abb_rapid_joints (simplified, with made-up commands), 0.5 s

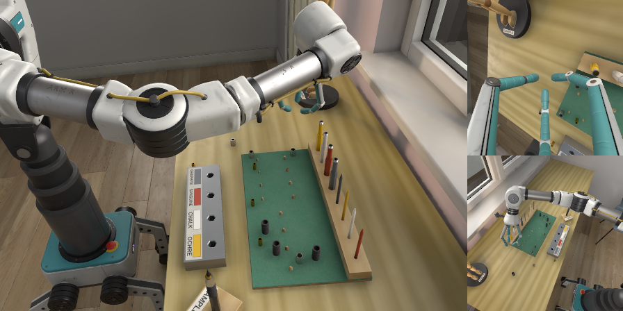R joints 83 25 -67 52 -86 85 -49, 723 -47 872, 0 44 -90, -31 -85 -42, 28, tips 0 -20 200, 17 10 199, -18 10 199. Torso joints 264. Base. Camera 499 -843 1411, 4 76 -65, 99 -12 -8
MoveAbsJ [83.4,25.4,-67.0,52.3,-86.2,85.2,-48.5], v10, fine, tool0;
g_MoveTo 27.8;
Set_thumb [0.0,-20.4,199.6];
Set_index [17.4,10.1,199.4];
Set_middle [-17.6,10.0,199.1];
Set_torso [264.3];
Set_base [0.0,0.0,0.0];

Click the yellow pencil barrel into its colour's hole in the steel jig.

MoveAbsJ [95.5,14.7,-78.4,34.0,-98.7,94.8,-44.3], v200, fine, tool0;
g_MoveTo 27.7;
Set_thumb [0.0,-20.0,199.7];
Set_index [17.8,10.5,199.1];
Set_middle [-17.8,10.2,199.0];
Set_base [0.0,-0.1,0.0];
